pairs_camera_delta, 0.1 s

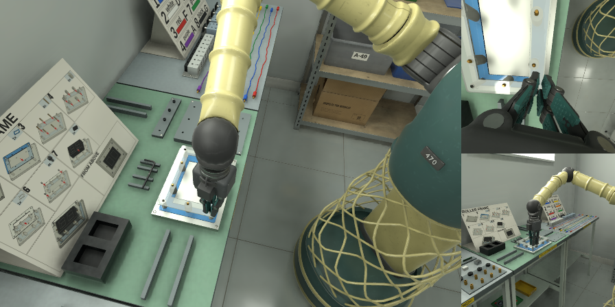R -42 122 723, -6 63 78, 90 37 -23, 8. Base. Camera 1568, 6 -63 -77

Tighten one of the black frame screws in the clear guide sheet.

position x=+4 y=+4 z=-2 rotation rx=-1.6 ry=+15.7 rz=+19.4 grip=-8 | base forward=+0 left=+0 turn_left=+0.0
